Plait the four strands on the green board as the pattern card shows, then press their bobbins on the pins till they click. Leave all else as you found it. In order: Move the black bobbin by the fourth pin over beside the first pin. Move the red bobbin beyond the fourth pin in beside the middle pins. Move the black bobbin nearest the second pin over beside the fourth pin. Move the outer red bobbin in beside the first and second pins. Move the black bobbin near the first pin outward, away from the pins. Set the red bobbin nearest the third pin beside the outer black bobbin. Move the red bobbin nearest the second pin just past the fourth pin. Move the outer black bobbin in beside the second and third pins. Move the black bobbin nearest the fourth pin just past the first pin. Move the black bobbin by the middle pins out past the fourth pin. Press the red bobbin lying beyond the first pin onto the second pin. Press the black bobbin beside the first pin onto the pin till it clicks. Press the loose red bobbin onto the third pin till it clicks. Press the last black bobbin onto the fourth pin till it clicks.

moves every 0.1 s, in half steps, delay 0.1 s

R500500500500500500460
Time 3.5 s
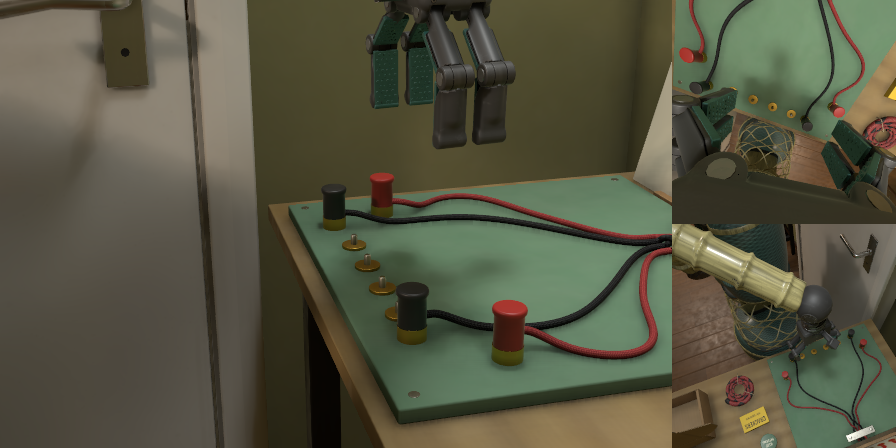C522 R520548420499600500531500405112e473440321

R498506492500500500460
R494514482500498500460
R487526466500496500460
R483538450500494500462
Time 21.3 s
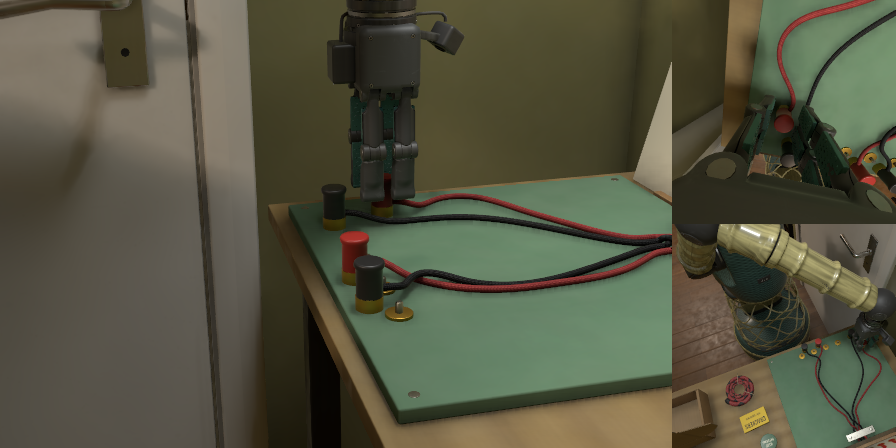C522 R513573465500600500518500402034e478454368

hold
hold
R500500500500500500474
hold
hold
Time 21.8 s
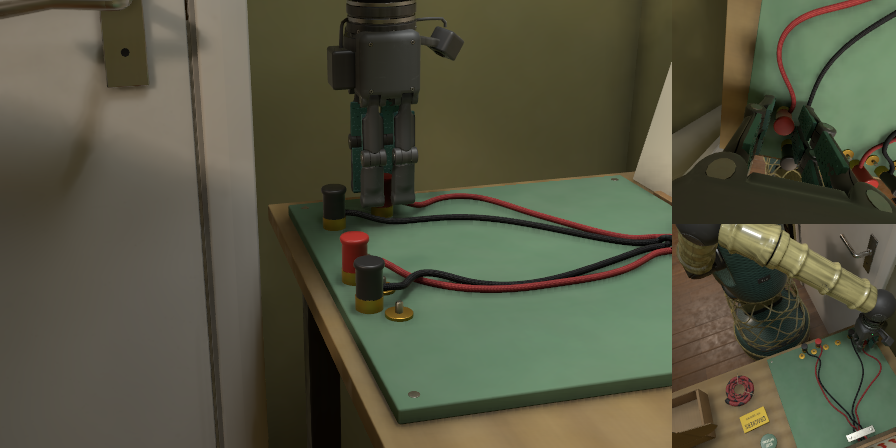C522 R513574465500600500518500402032e478454368

hold
hold
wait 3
R500486500
R498474498
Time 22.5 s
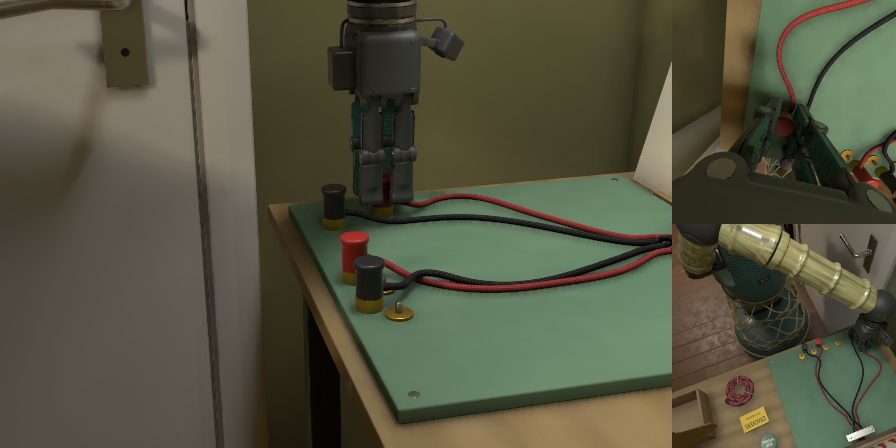C522 R513574465500600500518500402019e478454368

R496470488500494500500e499488476
R493472474500488500500e503484464
R485482442500486500500e499474442
R472490413500486500500e492466422
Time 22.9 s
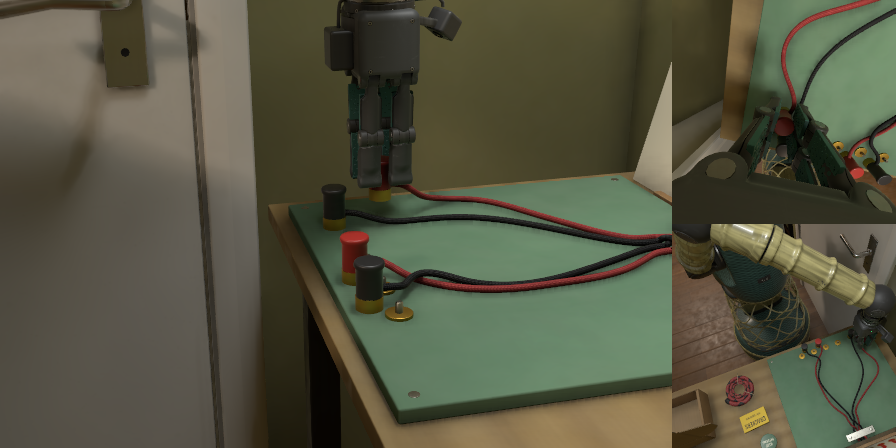C522 R513568463500600500522500403019e478451363

R460498401500486500500e488464416
R456506407498486502500
R467520439498486502500
R483528470498488500500
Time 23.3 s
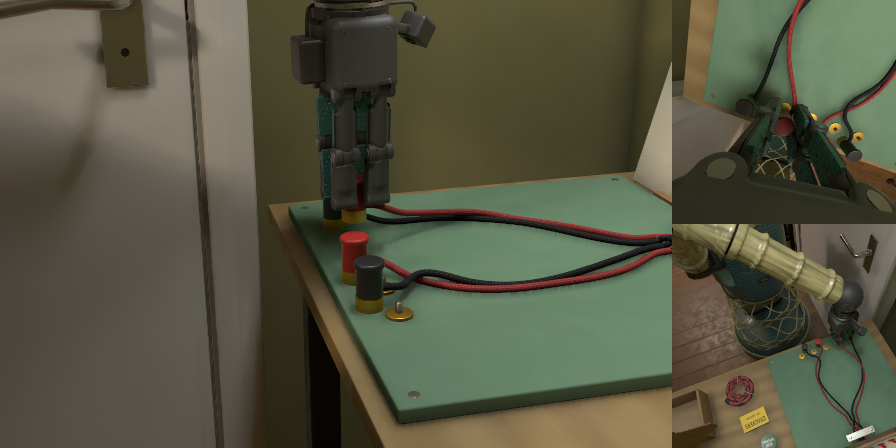C522 R505568443500600501533501405019e475444346

R494528490498492500500
R498520498
R500510500
R500504500500500500515
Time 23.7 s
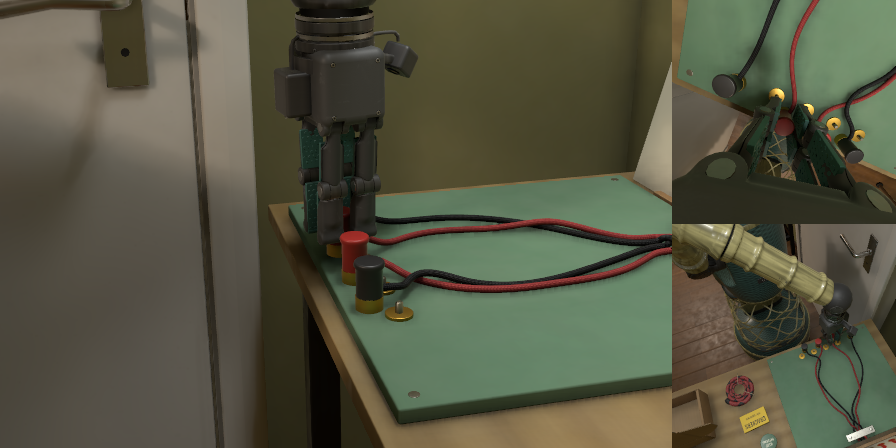C522 R502573439500600500538500408019e476444345

R500502500
hold
hold
hold
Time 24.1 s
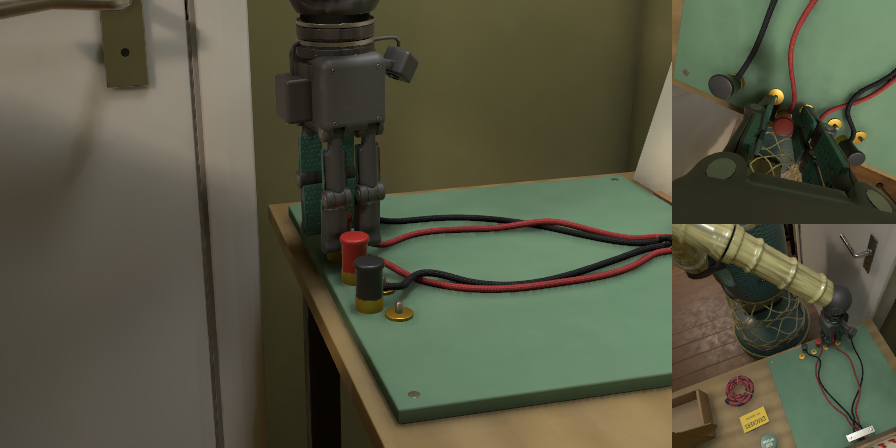C522 R503574439500600500538500408034e476444346

hold
R500480500
R500462500
R498456504e494492480
R498462512
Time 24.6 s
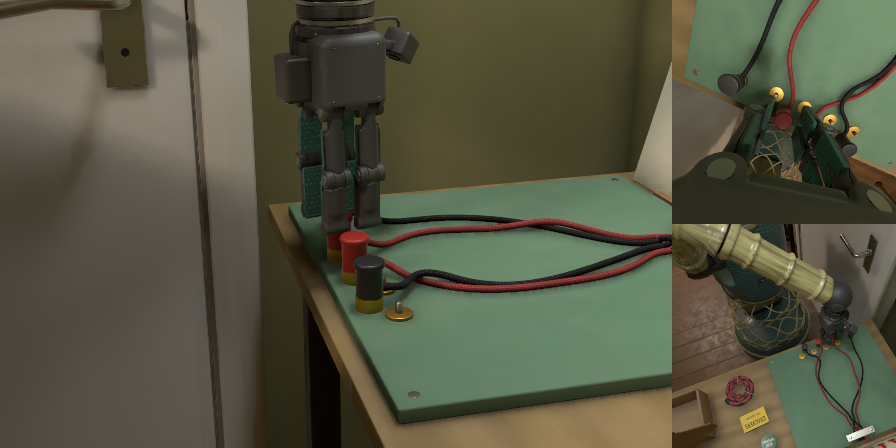C522 R503569439500600500538500408034e475443344

R501474530
R497484548
R495496558
R495504556
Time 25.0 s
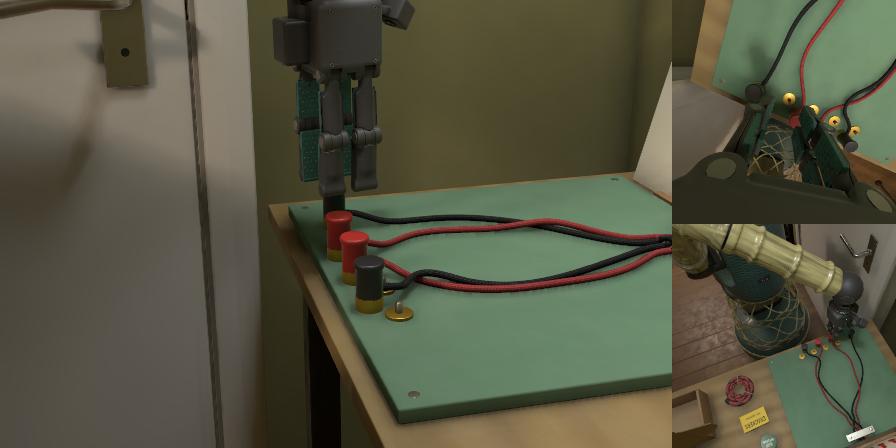C522 R502563447500600500538500408034e474443346

R497506552
R497504548e507516538
R497504530
hold
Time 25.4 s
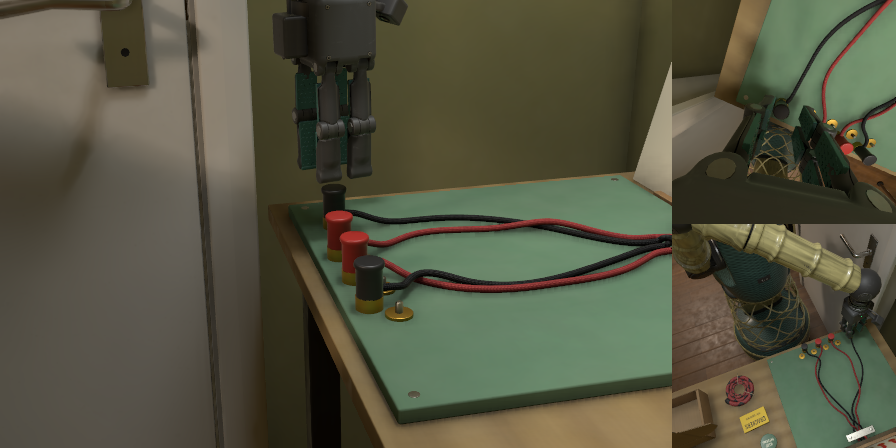C522 R502564457500600500538500408034e474446356

hold
hold
R502518500
R500538500
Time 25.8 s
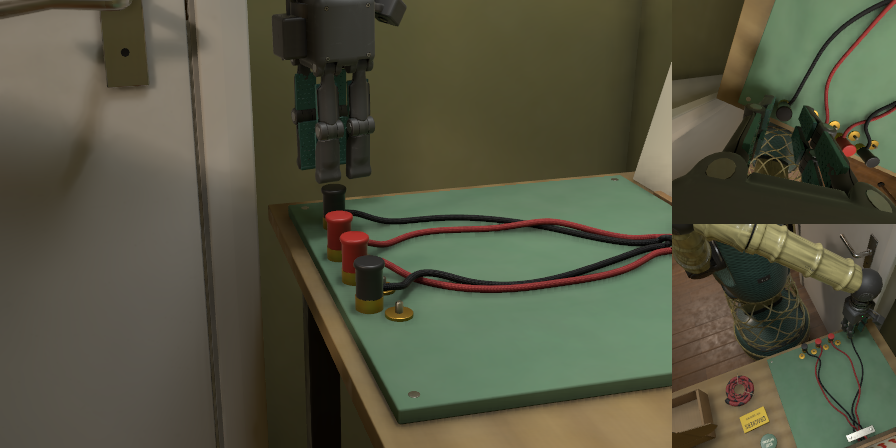C522 R502565458500600500538500408034e475447357

R500542500
R500532500
R500520500
R500510500
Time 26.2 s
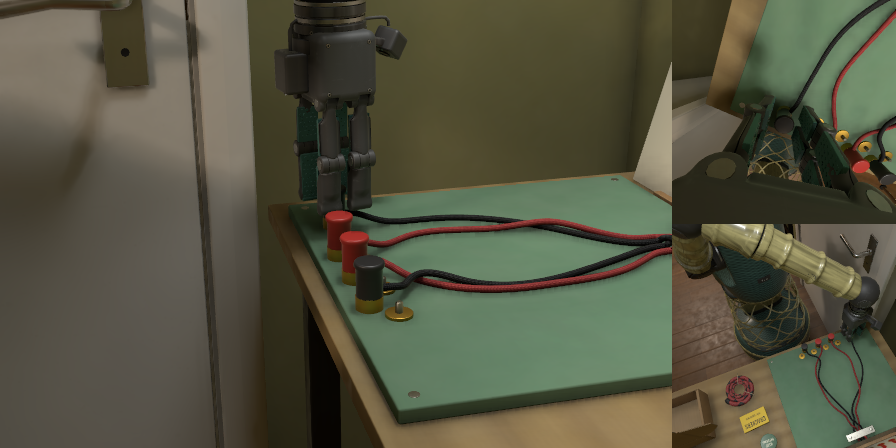C522 R502572458500600500538500408034e476449360

R500504500
hold
R500500500500500500474
hold
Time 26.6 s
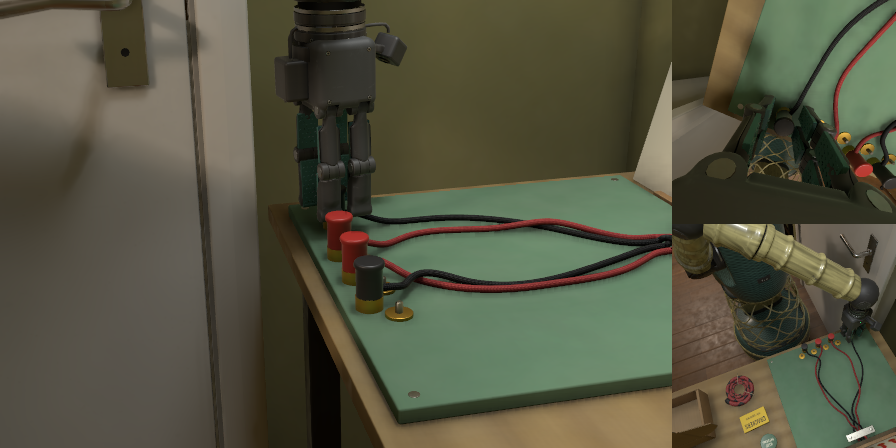C522 R502574458500600500538500408034e476449361

hold
hold
hold
hold
R500486500
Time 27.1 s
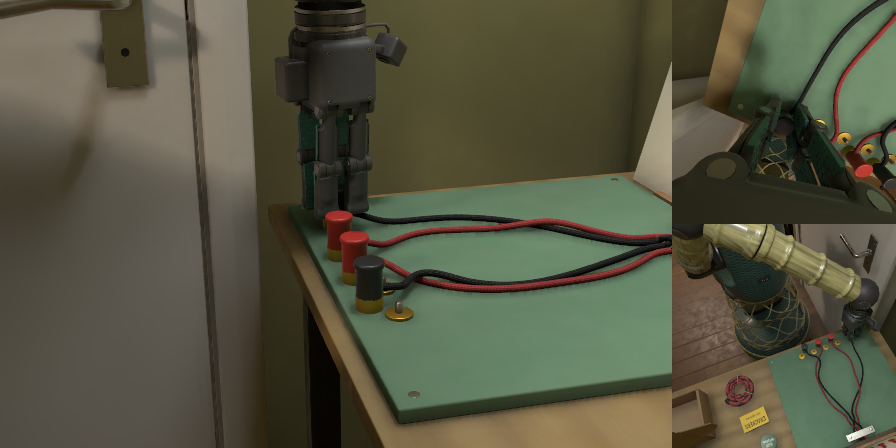C522 R502574458500600500538500408019e476449361

R500474500500502500500
R508468506500510500500e496494494
R520472518500518500500e496500506
R541482535500522500500e503514526
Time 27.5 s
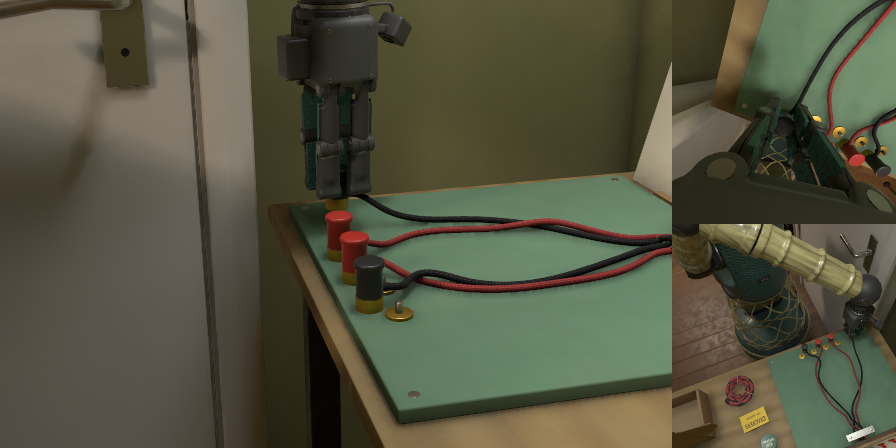C522 R503569459500600500534500406019e475448360

R559492551500522500500e513528544
R569502558500522500500e519538554
R565508557500524498500e517540554
R547518539502524498500e509532544
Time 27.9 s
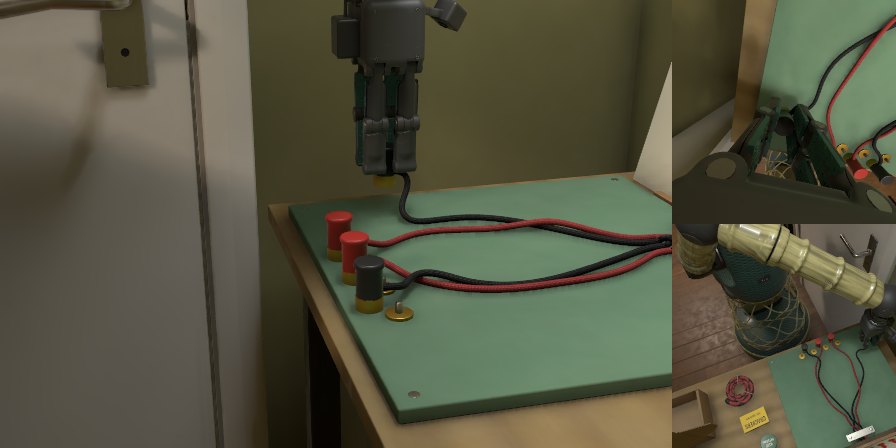C522 R514567468499600500519500402019e478454368

R524528521502520498500e501520532
R508526508502512498500
R502518502
R500510498
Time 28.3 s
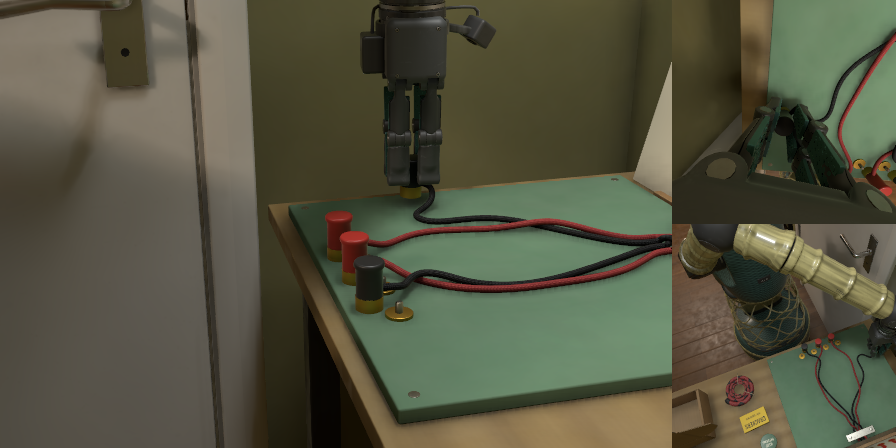C522 R521573474500600500505500400019e479459375

R500506500500500500515
hold
R498500500
hold
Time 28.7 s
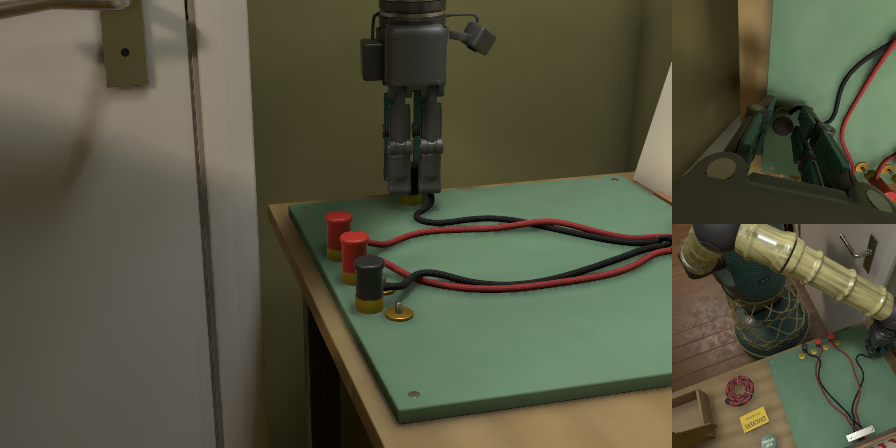C522 R521574474500600500505500400034e480460376

hold
hold
R500480500
R500462500
R498454496500496500500
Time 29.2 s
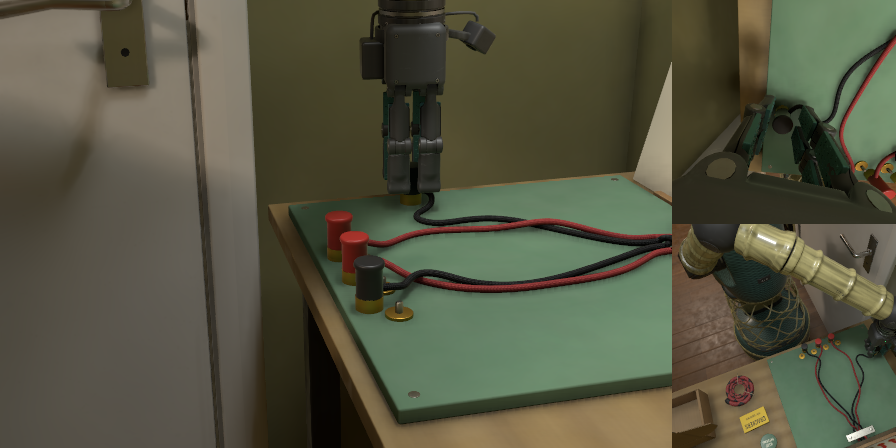C522 R521573474500600500505500400034e479459375

R494462486500492500500
R487472454500492500500
R476484423498490500500e494460430
R472492407500490500500e496460418
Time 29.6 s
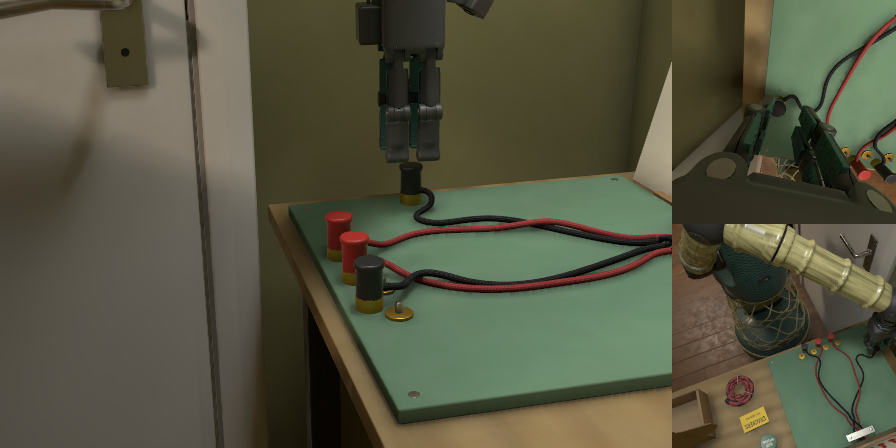C522 R520565471500600500508500400034e477454369

R472498405500490502500e492462420
R470500407498492502500e488466422
R470500407498492500500e488470422
R472502405498490500500
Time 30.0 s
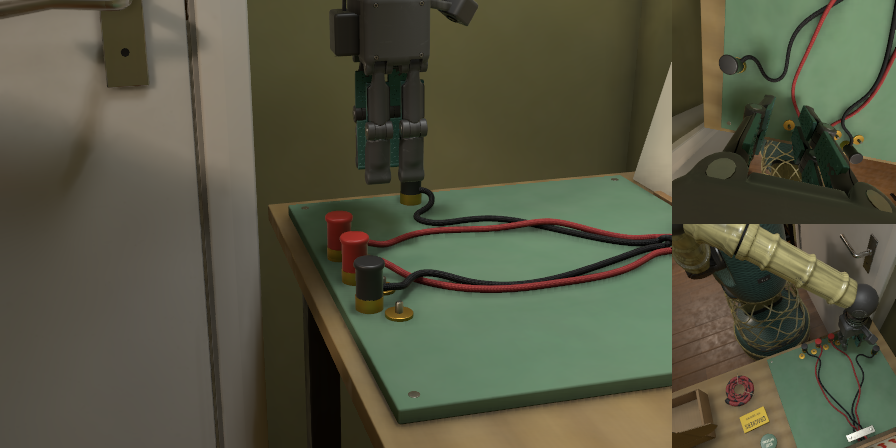C522 R513563449500600501516501401034e475445352

R472502409498490502500
R476504427498490502500
R483506448498492500500
R491504472500496500500
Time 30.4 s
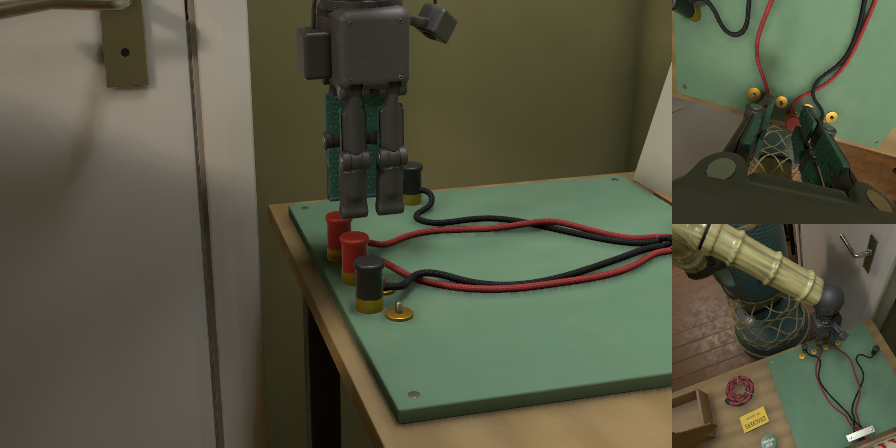C522 R507564430500600500524500403034e472440336

hold
hold
hold
R498520502
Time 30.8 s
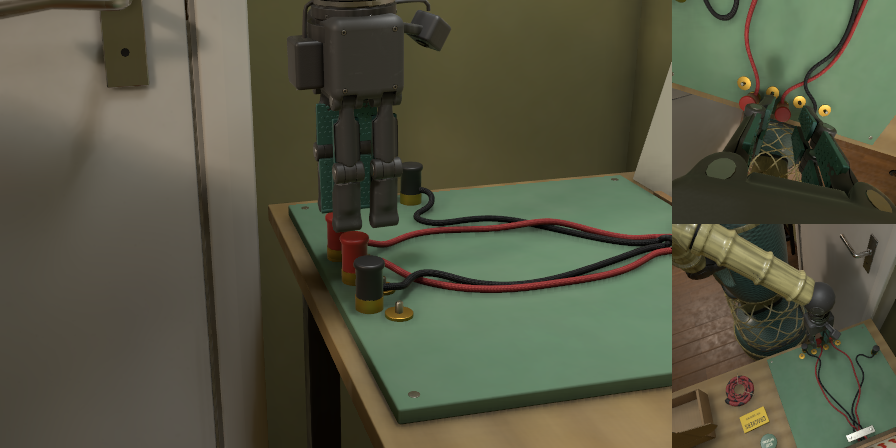C522 R506565426500600501526501403034e471439332

R498540500e516512518
R498544502e518514518
R498532500
R498518500
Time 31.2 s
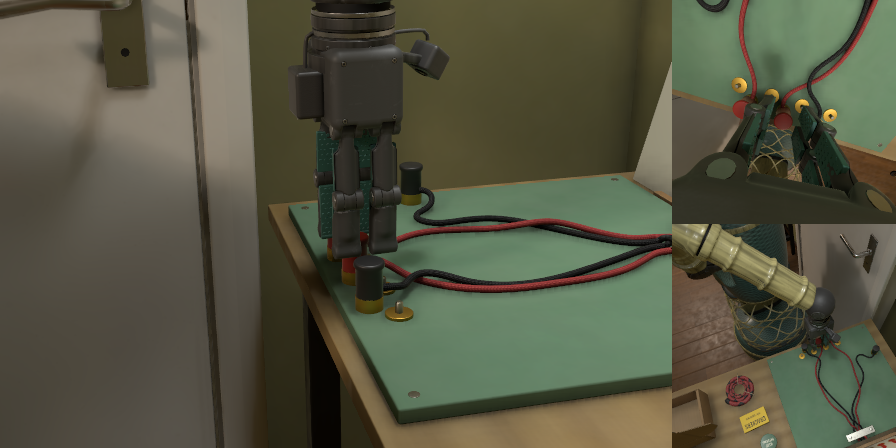C522 R506571426500600500526500403034e474441335

R500510502
hold
hold
R500498500498498500474
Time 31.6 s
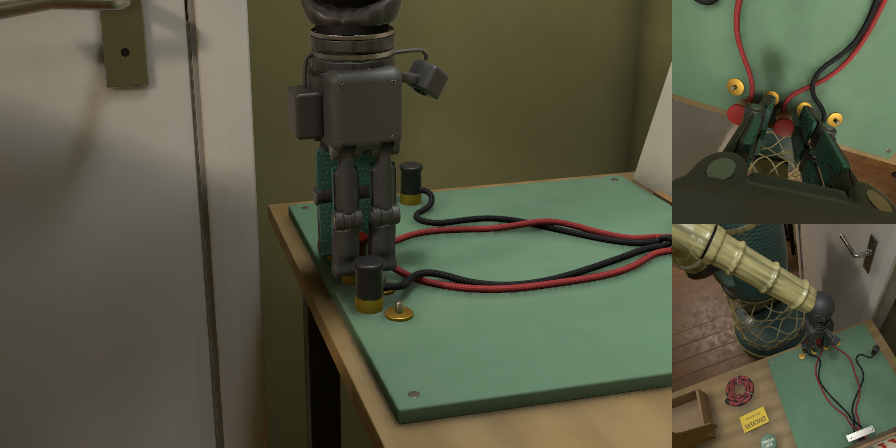C522 R506574427500600500526500403034e475442337

R500500500
R500500500500500500500
hold
hold
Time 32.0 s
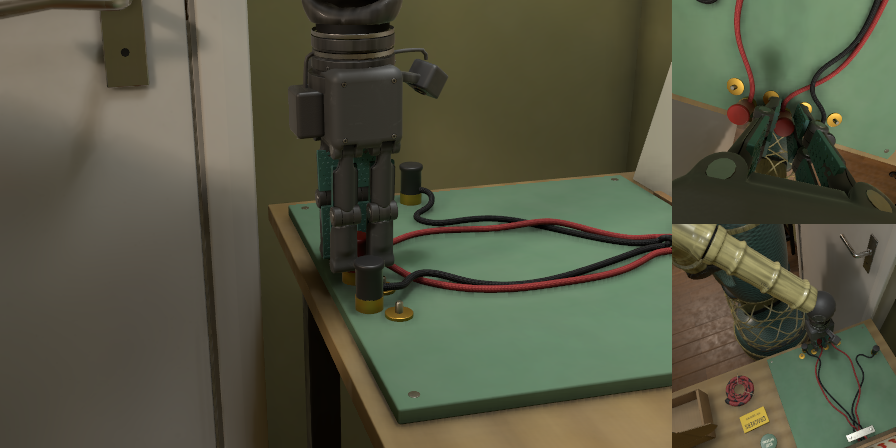C522 R506574427500600500526500404020e475442337

hold
R498488500
R500476502500502500500
R506470510500516500500
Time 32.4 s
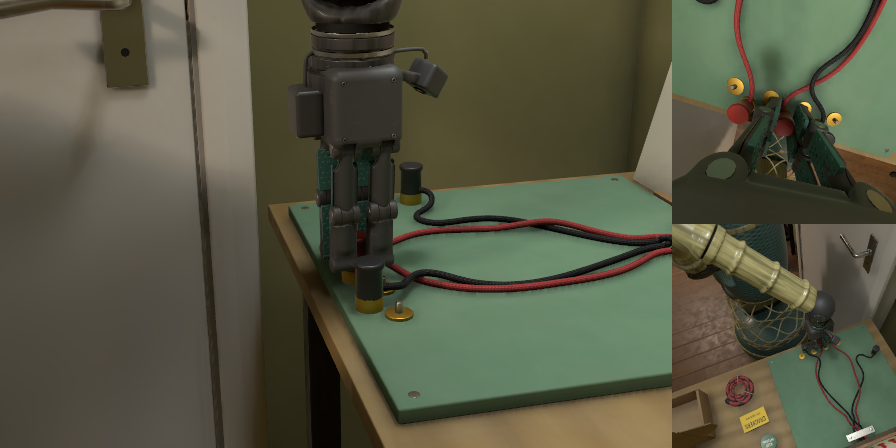C522 R506573426500600500526500403019e474441337

R515472524500530500500
R527480551500536500500
R536488579500536500500e500514574
R524498595500536500500e498520588
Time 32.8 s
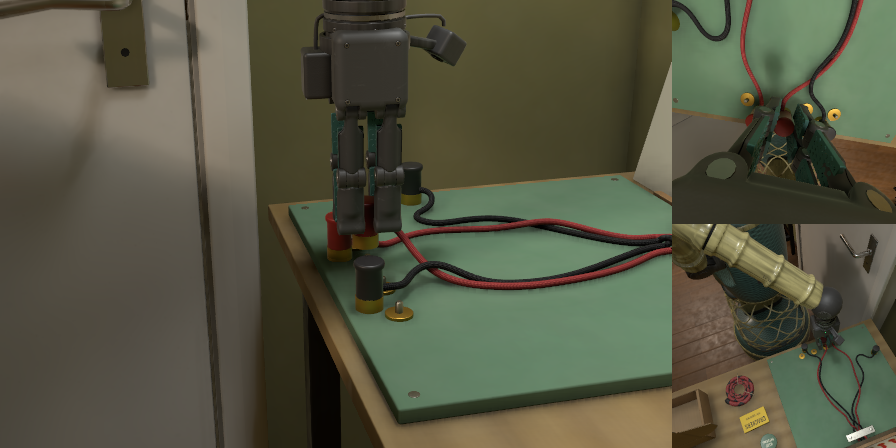C522 R509567432500600500508500400019e471440342

R508502602500536498500e486520594
R498502602502536498500
R498508598502536498500
R502522568502536498500
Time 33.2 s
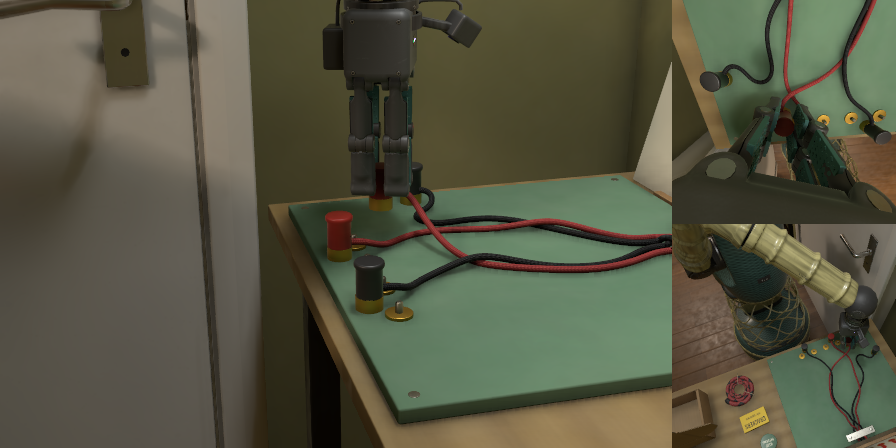C522 R512567454500600499480499402019e469445362

R501528534502534500500
R500524510502522500500
R500518502
R498512500
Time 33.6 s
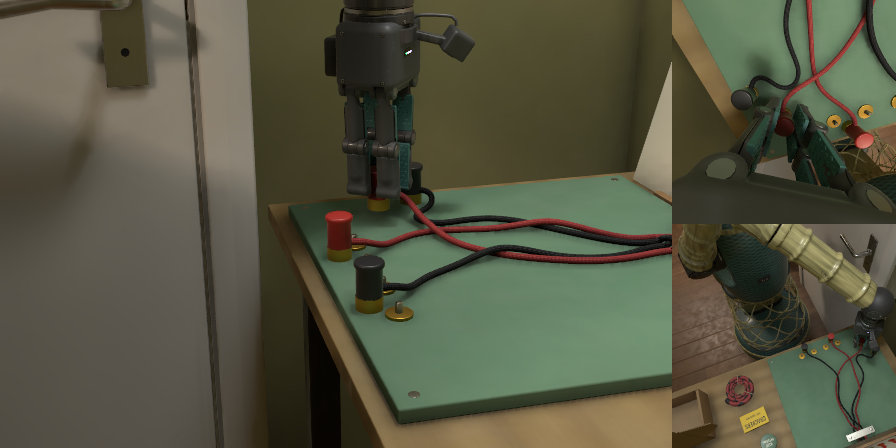C522 R513572464500600500458499409019e465449375

R498506500500500500514
hold
R500500500
hold
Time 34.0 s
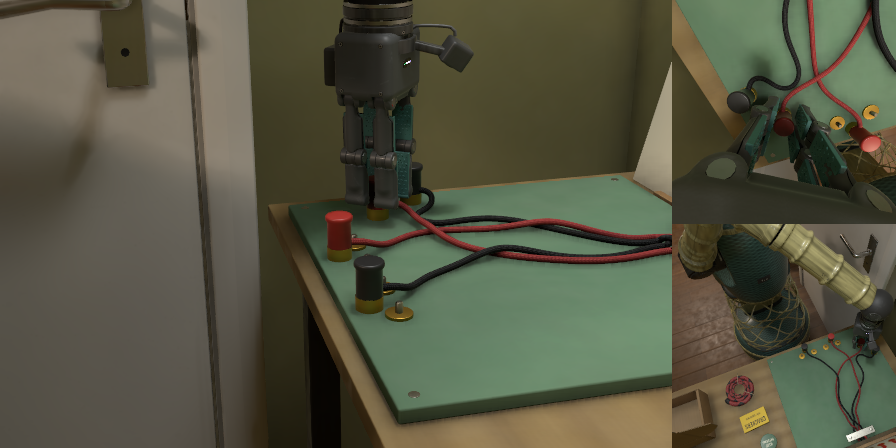C522 R512574464500600500458500409032e465449376

hold
hold
R500480500
R500462500500498500500e496488480
R498456496500494500500e497486474
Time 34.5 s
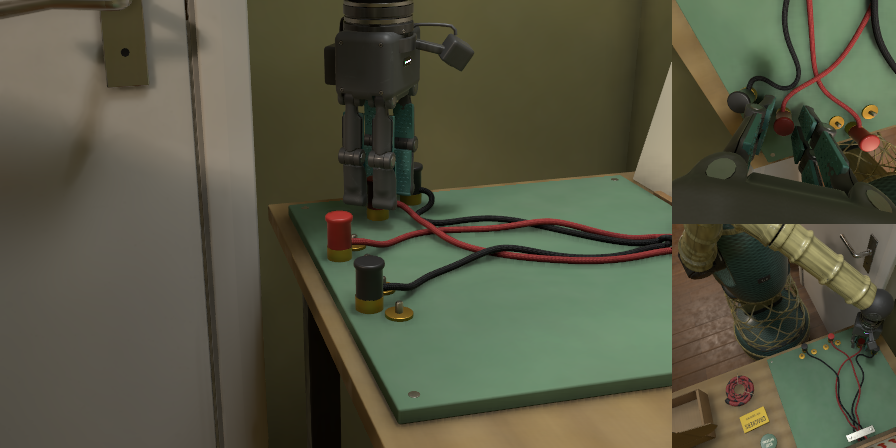C522 R512574464500600500458499409034e465449375

R496462486500490500500e495482472
R483474458500490500500e491472454
R470486429500490500500
R466494415500488500500
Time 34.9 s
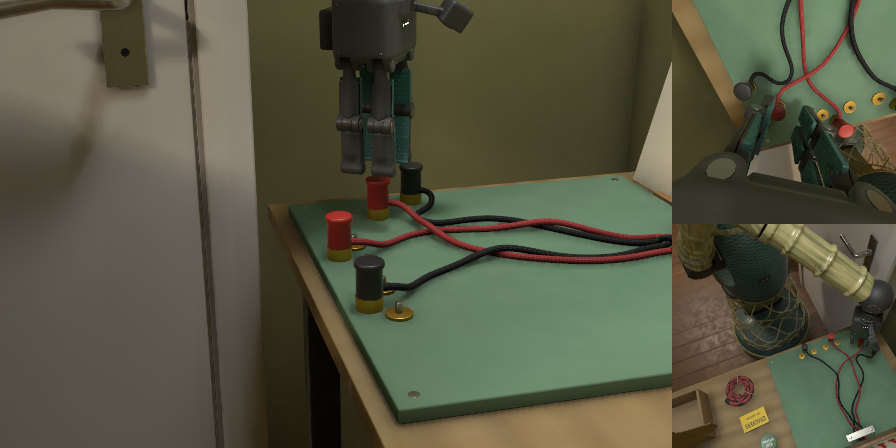C522 R511565460500600500463500407034e464444368

R468500417500488500500
R472506433500488500500
R479506450498490502500
R489504474498494502500
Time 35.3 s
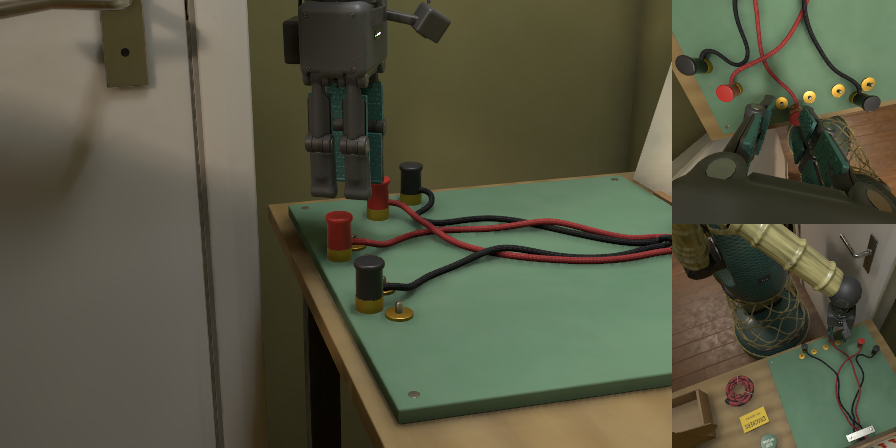C522 R504565442501600501472501404034e460437354

hold
hold
hold
hold
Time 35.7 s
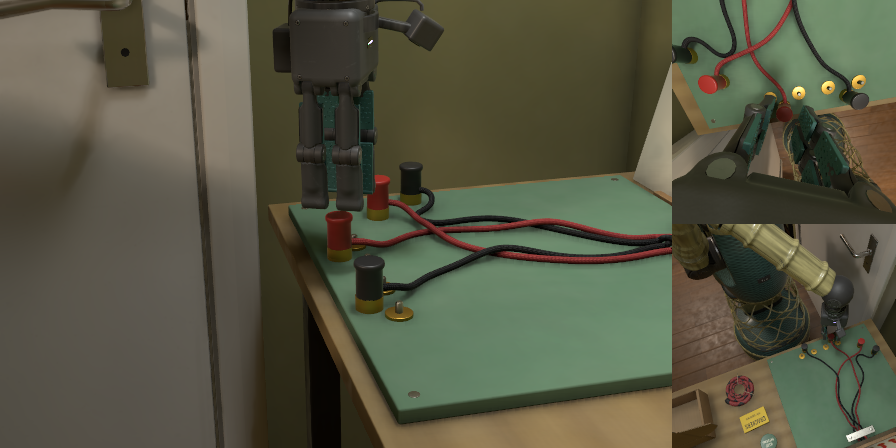C522 R503565439500600500474500403034e460436351

R500518500e510506504
R500536498e516512514
R500542498e512512518
R500534500e508510516
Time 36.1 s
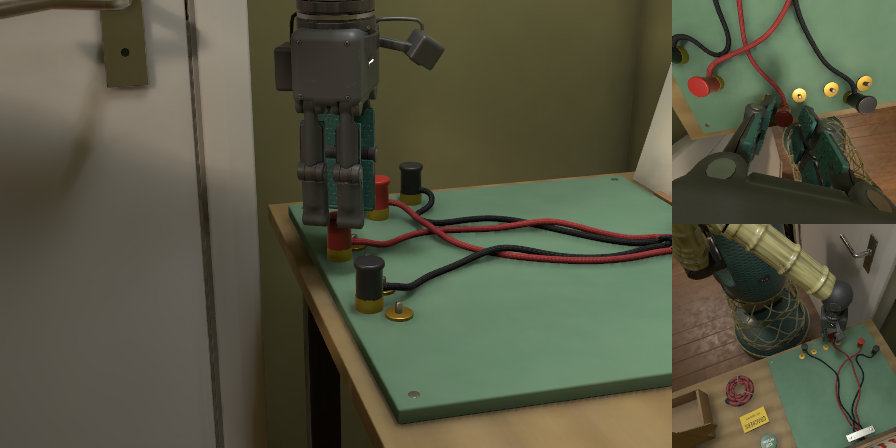C522 R503570439500600500474500403034e462437353

R498520500e506506510
R500510500
hold
hold
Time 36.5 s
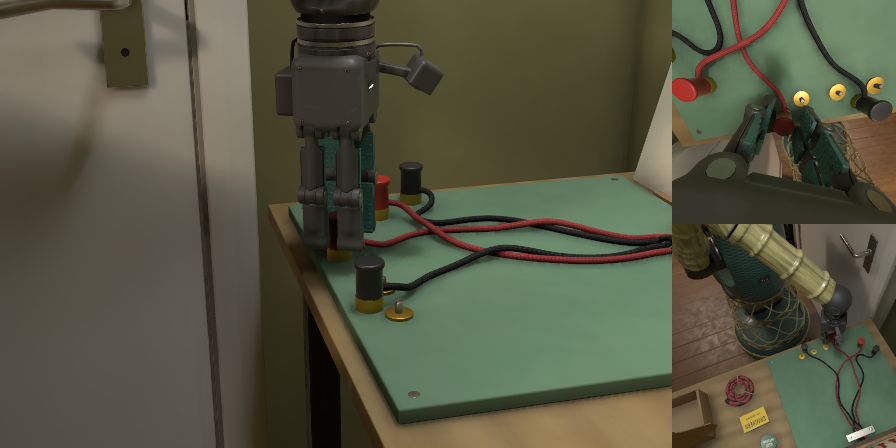C522 R503574439500600500474500403034e463439355

R500500500500500500474
hold
hold
hold
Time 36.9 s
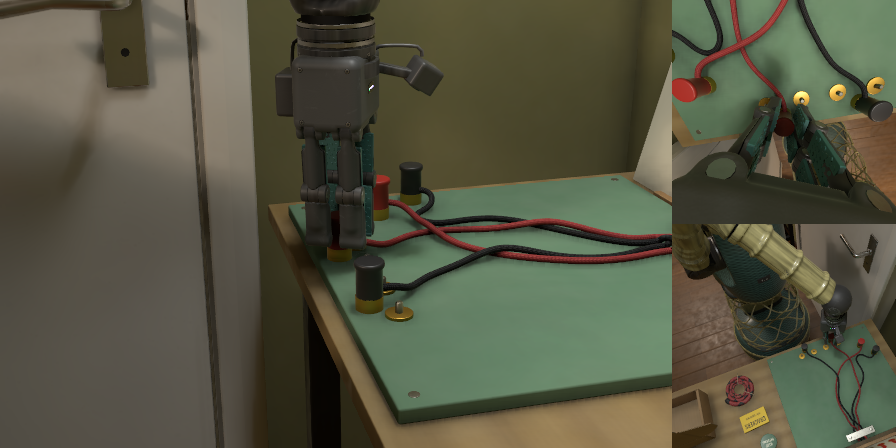C522 R503574439500600500474500403019e463439355

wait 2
R498488500
R500474498500498500500
R506468490500484500500
R515472478500470500500
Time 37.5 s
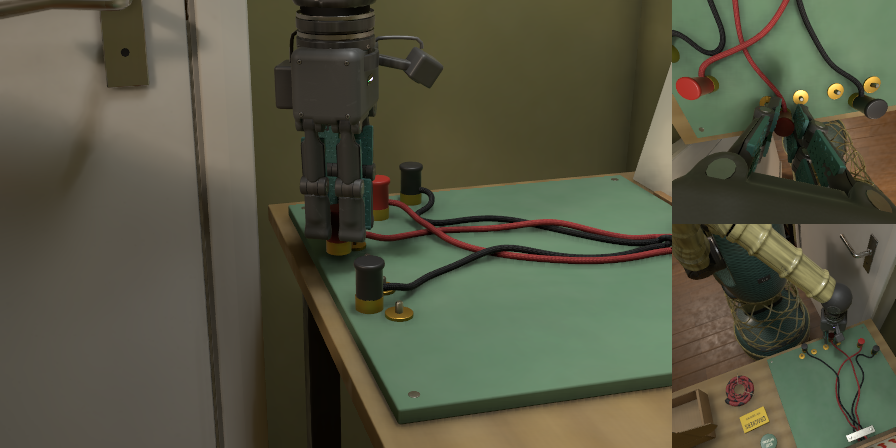C522 R503572439500600500475500403019e463438354

R535482449500464500500e538504431
R552490423500464500500e548510413
R560496411500464500500e548514405
R554498409498464500500e542516405
